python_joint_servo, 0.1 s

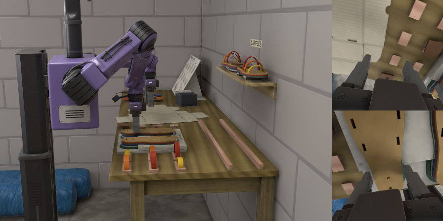R joints 129 -15 62 103 -36 -59 116, 295 127 56, 0 0 -100, -11 -99 0, 68. L joints 168 89 15 125 -50 -113 74, 391 367 118, 0 0 -100, 3 -100 0, 68. Torso joints 688. Base. Camera 96 -1624 520, 18 96 -21, 98 -19 0
right.servo_j([2.252, -0.270, 1.078, 1.796, -0.633, -1.027, 2.028])
right.gripper.move(0.068)
left.servo_j([2.940, 1.550, 0.269, 2.182, -0.872, -1.970, 1.297])
left.gripper.move(0.068)
torso.move(0.688)
base.move(0.000, 0.000, 0.000)

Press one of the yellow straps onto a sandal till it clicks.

right.servo_j([2.253, -0.119, 1.079, 1.866, -0.650, -1.091, 1.861])
left.servo_j([2.937, 1.536, 0.268, 2.180, -0.873, -1.955, 1.291])
